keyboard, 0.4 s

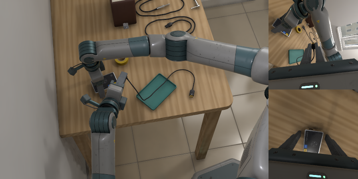R -240 1397 789, 0 100 0, -38 0 92, 97. L -110 1173 693, 19 43 88, 27 -89 37, 14. Camera 1419, -5 88 48, 100 6 0

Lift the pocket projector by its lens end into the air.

R> x38 L> x14
